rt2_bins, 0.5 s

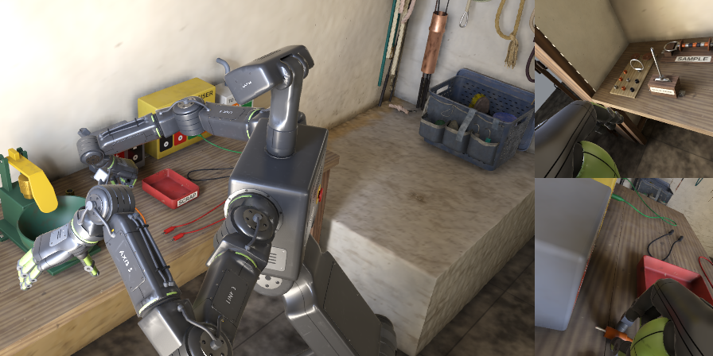R 548 -337 20, 15 -16 -98, -70 -71 1, 0, tips 15 36 124, 16 57 125, 6 45 63, -10 42 56, -22 42 51. L 352 371 322, 5 -17 -98, -94 -35 1, 96, tips 15 12 123, 21 -106 124, 4 -106 125, -13 -107 122, -28 -104 102. Base. Camera -169 1224 1181, 14 -82 -55, -97 -22 8

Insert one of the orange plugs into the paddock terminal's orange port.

0 112 102 195 128 128 133 255 128 128 128 128 128 128 128 128 128 128 128 128 128 128 128 128 128 128 128 128 128 0 128 128 128 128 128 128 128 128 128 128 128 128 128 128 128 128 128 128
